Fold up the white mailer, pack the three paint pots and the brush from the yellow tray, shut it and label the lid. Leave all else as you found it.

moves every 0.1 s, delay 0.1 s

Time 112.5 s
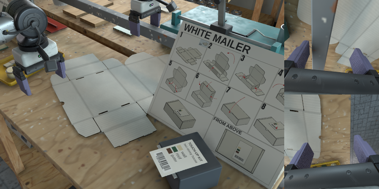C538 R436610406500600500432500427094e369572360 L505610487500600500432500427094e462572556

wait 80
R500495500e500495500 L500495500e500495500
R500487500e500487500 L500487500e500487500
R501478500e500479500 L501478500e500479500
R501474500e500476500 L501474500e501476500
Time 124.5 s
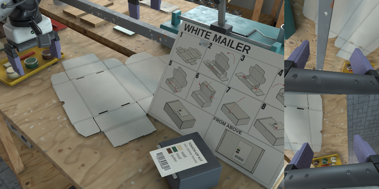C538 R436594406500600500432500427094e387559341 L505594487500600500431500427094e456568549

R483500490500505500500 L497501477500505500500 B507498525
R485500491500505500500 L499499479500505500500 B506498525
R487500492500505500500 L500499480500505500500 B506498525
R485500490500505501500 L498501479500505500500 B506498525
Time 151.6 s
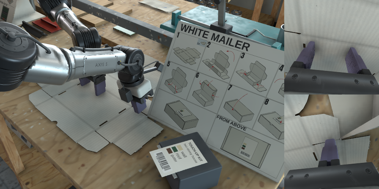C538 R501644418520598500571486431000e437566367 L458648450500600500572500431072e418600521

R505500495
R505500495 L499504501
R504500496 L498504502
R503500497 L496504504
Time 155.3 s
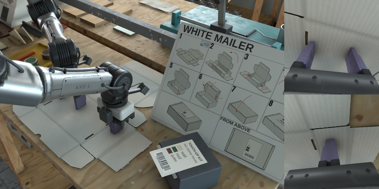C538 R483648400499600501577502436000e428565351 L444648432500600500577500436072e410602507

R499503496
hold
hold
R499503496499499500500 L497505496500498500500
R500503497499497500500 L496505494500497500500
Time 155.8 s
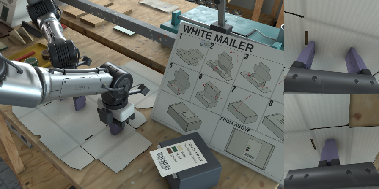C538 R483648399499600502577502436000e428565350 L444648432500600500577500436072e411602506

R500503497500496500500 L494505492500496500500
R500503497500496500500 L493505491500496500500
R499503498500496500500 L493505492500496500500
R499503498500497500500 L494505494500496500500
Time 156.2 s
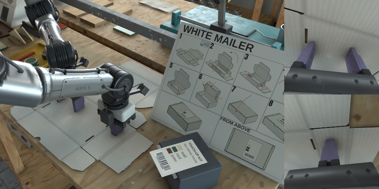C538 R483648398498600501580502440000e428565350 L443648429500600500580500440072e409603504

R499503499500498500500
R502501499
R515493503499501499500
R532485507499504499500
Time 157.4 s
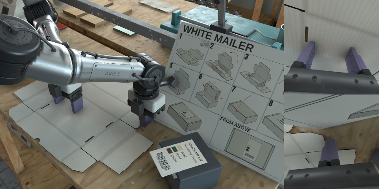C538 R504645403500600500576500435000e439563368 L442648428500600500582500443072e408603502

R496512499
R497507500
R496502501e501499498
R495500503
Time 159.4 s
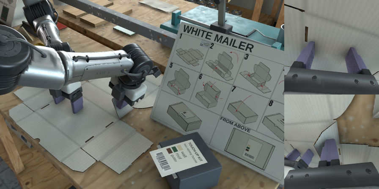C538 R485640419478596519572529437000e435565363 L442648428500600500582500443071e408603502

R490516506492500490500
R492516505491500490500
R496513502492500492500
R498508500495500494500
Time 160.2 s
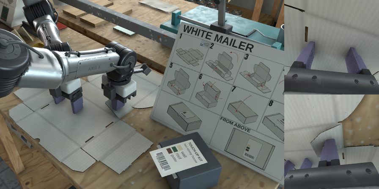C538 R483642420491599508575512435000e434567363 L442648428500600500582500443072e408603502

R517487458506500506500
R507498441496500495500e490488467
R491507434492500491500e480489456
R479511437493500492500e472492454
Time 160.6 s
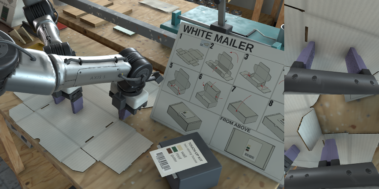C538 R489638401487598512574518435000e433562355 L442648428500600500582500443072e408603502

R471513440494500494500
R469512440495500494500
R469511440495500494500
R471511444495500495500
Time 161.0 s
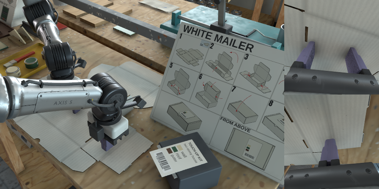C538 R477643376497600504575505434000e420560337 L442648428500600500582500443072e408603502

R482507465
R493503487
hold
hold
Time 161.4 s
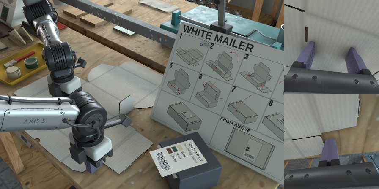C538 R471645364500600500575500434000e410558328 L442648428500600500582500443072e408602502

hold
hold
R499500498
hold
hold
R499500499
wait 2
R498505500
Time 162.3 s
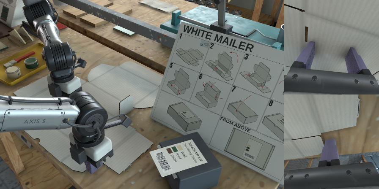C538 R471645364500600500575500434000e410558328 L442648428500600500582500443072e408602502

R496509501
R496509501
R497505501
R496502502
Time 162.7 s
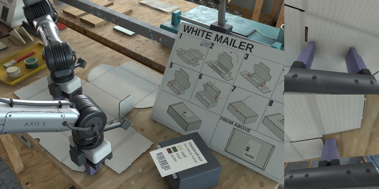C538 R470648364500600500575500434000e410559329 L442648428500600500582500443072e408602502

R494501503
R495498502502500503500
R497495500505500506500
R498492500509500510500
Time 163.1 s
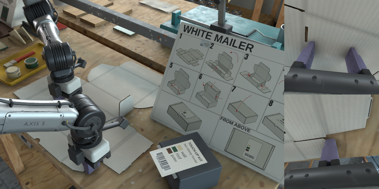C538 R469648366497600502575503434000e410559329 L442648428500600500582500443072e408602502

R497490501511500513500e508495502
R496487502512500514500
R494485503512500514500
R491485506509500511500
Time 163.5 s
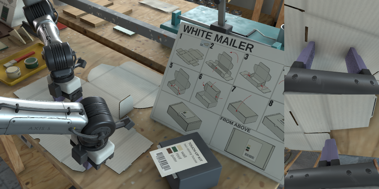C538 R468643367480596518572527437000e412558329 L442648428500600500582500443072e408603502

R489484509505500506500
R485487511
R481490514
R477496517499500499500
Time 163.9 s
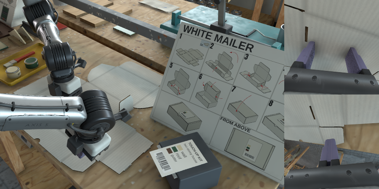C538 R463637371472593524570537439000e411556328 L442648428500600500582500443072e408603502

R477502519498500498500
R478507517497500496500
R480510516496500495500
R482513512494500493500
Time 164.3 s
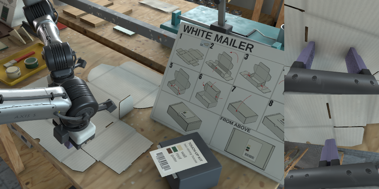C538 R454638379477595521572531438000e407556325 L442648428500600500582500443072e408603502

R486516510492500492500
R490517507492500491500e499506503
R493516505492500490500
R495513502493500491500
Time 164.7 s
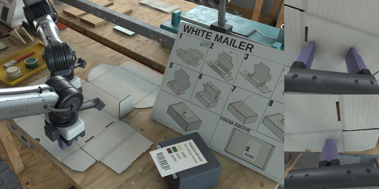C538 R449645383490599509575513435000e405560326 L442648428500600500582500443072e408603502

R497508501495500494500
R501494498499500499500
R505481494503500504500
R514475486509500511500
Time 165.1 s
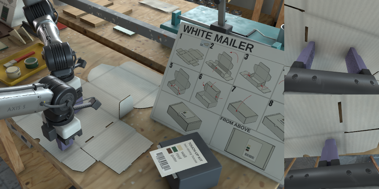C538 R449645383494600506575508434000e405560326 L442648428500600500582500443072e408603502

R523477483512500515500 L496507501500500500460
R540485494507500508500 L486491501500501500460
R548495513498500497540 L472476502500502500460e490504507
R528501534493500492540 L455477504500503500500e481506510
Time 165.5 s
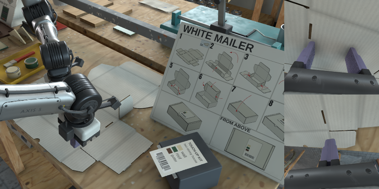C538 R462637379482597516573524436000e410556326 L438645427500600500581500442066e407603503

R501501545491500490540 L442491505500504500460e471507512
R477501549492500491540 L431501503500505501460e465507512
R466505547493500492540 L431504503500505500460e465506511
R469517540495500493540 L438509503501504500465e467505509
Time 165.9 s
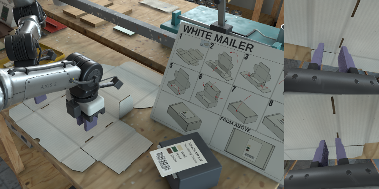C538 R461637397494600505575508434025e417560334 L413641429500600500578500437030e396606508

R476527531496500495540 L446514503500503500500e470503508
R486522516498500498534 L467511502500502500500
R496509506
L502501499
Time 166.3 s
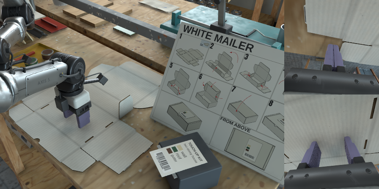C538 R452645408500600500575500434061e417568341 L395646431501600500575500434000e384607511

L502500498
L499500500500500501500
hold
R501500500
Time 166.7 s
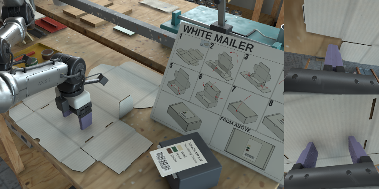C538 R453645408500600500575500434072e417568341 L395645431500600500575500434000e384607511

hold
hold
hold
R500503500 L502506498
R500506500 L503510496
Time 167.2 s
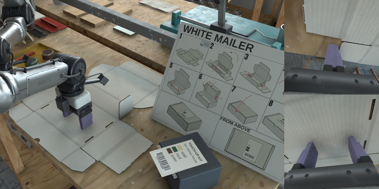C538 R453645408500600500575500434072e417568341 L395645431500600500575500434000e384607511

R500511500 L503509497
R500514500 L502505498
R500511500 L503503498
L505501497
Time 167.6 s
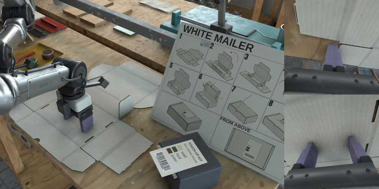C538 R453648408500600500575500434072e417569342 L396649429500600500575500434000e385607510

L505500497499500499500
L504499498498500498500
L503497499496500495500
L503495498494500493500
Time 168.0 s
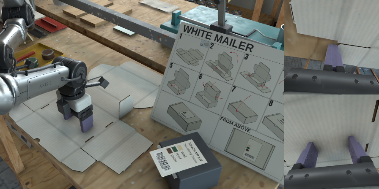C538 R453648408500600500575500434072e417569342 L397649428500600499575499434000e385607510

L503492498492500490500
L504489498489500488500e500500515
L505487497488500486500e502500517
L507485495488500486500
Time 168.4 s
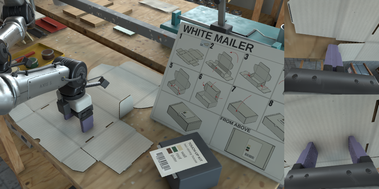C538 R453648408500600500575500434072e417569342 L397646428513599489574483435000e384607514

R499510501500500500500 L510484493491500489500
L513483490494500493500
L518485486
R498510500 L520488484
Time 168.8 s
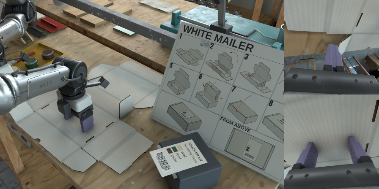C538 R453648408500600500575500434072e417569342 L400640425527593477570464439000e385607517

L521495483501500501500e516498480
L522501483502500503500
L522506483503500504500
L518509484504500505500
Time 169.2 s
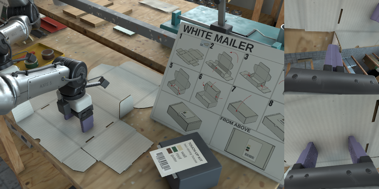C538 R453648408500600500575500434072e417569343 L409637418526594477571465438000e391607509

L515513487506500507500
L512515490507500509500
L508517494508500510500
L505516496509500510500
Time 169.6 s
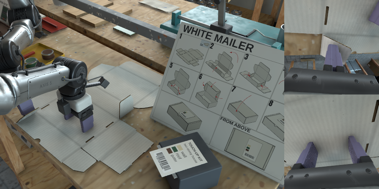C538 R453648408500600500575500434072e417569343 L416642412517597485573477436000e395605499

L503513498508500508500
L501507500505500506500e507497491
L498494503501500501500
L495483506497500496500
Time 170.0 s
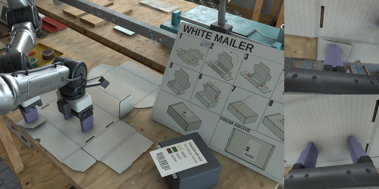C538 R453648408500600500575500434072e417569343 L418647410505600496575494434000e398604493

L486477514491500489500
R499506499500500500460 L480478523487500485500
R501491494500500500460 L485487536492500491500e490507547
R505475485500500500460e501482484 L499495543501500501540e501502540
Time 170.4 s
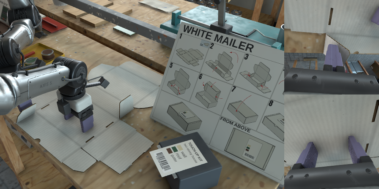C538 R453648408500600500575500434072e417569342 L413639415518597485573477436000e393606503

R515475469500500499460e498476478 L518499536506500507540e512498524
R521489455500500500460 L531500522507500509540e519496507
R520500448500500500460 L538501501507500508540e525495487
R521501448500500500460 L540501485506500507540e528493471
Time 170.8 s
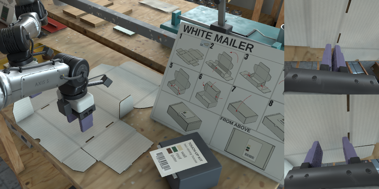C538 R458641397500600500575500434044e416561335 L418638430512599489574484435011e397606514

R522501447500500500466 L542500475505500506540e530490464
R522502449 L541503476505500505540
R520508454 L533515482504500504534
R516514461 L523526488503500503500
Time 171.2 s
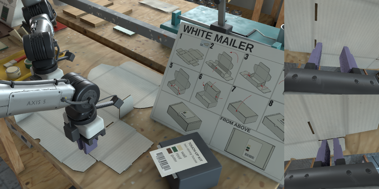C538 R467641375500600500576500434008e412556328 L435638422503600498575496434047e409602500

R509512477 L511521495
L503509498
hold
hold
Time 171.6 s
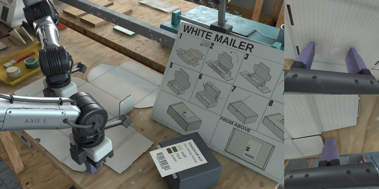C538 R471645364500600501575500434000e412556328 L442646418500600501575500434072e412600494

R498506501 L500503500
R497510503 L501506500
R497510503 L500511501
R498506502 L500514500
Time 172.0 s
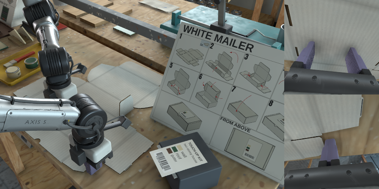C538 R471647364500600500576500434000e412557328 L442647418500600500575500434072e412600494

R496502502 L500511500
R495500503
R496499502500500501500
R497498501501500502500
